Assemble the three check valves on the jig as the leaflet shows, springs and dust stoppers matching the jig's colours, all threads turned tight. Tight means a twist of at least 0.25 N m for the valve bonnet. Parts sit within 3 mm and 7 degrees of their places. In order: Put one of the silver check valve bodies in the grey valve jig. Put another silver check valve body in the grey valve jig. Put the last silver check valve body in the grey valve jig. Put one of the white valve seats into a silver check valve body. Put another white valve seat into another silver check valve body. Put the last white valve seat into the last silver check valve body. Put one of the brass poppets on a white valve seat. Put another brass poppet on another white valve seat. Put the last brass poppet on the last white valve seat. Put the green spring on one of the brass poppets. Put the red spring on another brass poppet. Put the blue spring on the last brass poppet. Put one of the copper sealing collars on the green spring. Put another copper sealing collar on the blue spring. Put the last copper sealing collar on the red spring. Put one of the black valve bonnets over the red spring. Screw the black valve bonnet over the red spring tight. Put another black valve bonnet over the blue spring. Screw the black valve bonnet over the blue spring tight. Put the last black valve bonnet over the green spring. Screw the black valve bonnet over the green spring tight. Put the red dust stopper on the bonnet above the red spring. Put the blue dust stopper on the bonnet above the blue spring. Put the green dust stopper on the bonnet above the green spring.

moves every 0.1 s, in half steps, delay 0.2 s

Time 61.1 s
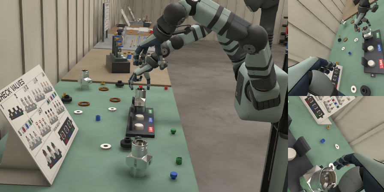C517 R502601631500600501401500486062t513501605i520576605m506576606r492534555e589524655 L510555538500600500576500435081t513510603i518411604m503411605r489410602e590527524

R524482620498512499500
R525492622500514500500
R525494622500514500500
R525496622500514500500
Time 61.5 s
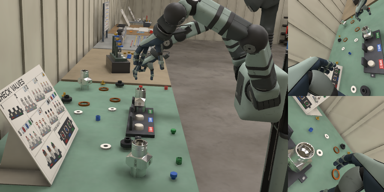C517 R506595655500600500400500496062t513502605i520576605m506576606r492534555e596518666 L510554538500600500576500435081t513510603i518411604m503411605r489410602e590527524

R525496622502514501500
R525498622502514501500
R525498622500514500500
R525498622501514498500
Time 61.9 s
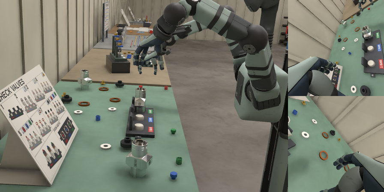C517 R511594681500600500400500506062t513502605i520576605m506576606r492534555e601517678 L510555538500600500576500435081t513510603i518411604m503411605r489410602e590527524

R525498622501514498500
R525500622500514500500
R523500622500512500500
R523498622500512500500
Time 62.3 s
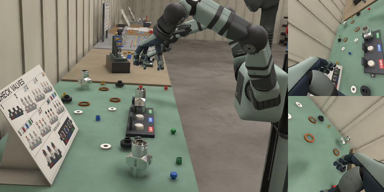C517 R516594708501600500401501517062t513502605i520576605m506576606r492534555e606518690 L510554538500600500576500435081t513510603i518411604m503411605r489410602e590527524

R525500622500514500500
R525500621502514501500
R525500621502514501500
R524500620500514500500
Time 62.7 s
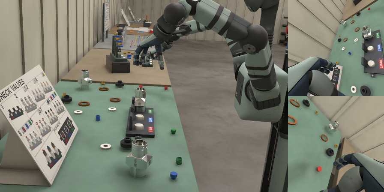C517 R521594735500600500404500527062t513502605i520576605m506576606r492534555e608522701 L510554538500600500576500435081t513510603i518411604m503411605r489410602e590527524

R524500620500514500500
R524500618500514500500
R523498611502512501500
R517498584502510501500
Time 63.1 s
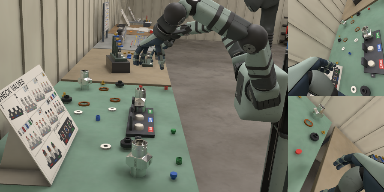C517 R526595762500600500407500536062t513502605i520576605m506576606r492534555e607529711 L510554538500600500576500435081t513510603i518411604m503411605r489410602e590527524

R511498553500506500500
R507498525500504500500
hold
R501496498502500501500
